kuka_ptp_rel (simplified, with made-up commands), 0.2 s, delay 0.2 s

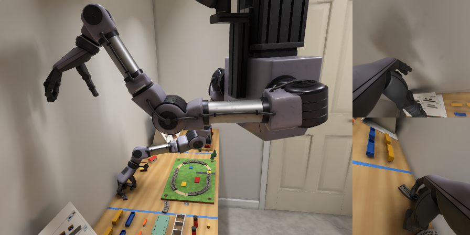R joints 13 21 70 43 -53 -40, 525 -393 867, 1 0 -100, 91 41 1, 19, tips 15 22 108, 23 70 109, 5 43 74, -11 40 66, -27 38 59. L joints 80 -22 71 162 115 -172, 623 -33 1484, 0 0 -100, -100 0 0, 96, tips 15 12 123, 26 -105 124, 5 -106 125, -16 -106 122, -40 -102 103. Torso joints 790. Base. Camera 481 676 1606, -22 -93 -30, -97 24 -5

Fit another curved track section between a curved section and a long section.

R: PTP_REL {A1 -0.82, A2 -0.31, A3 1.28, A4 -0.65, A5 -0.26, A6 0.79}
R: GRIP(20.0)
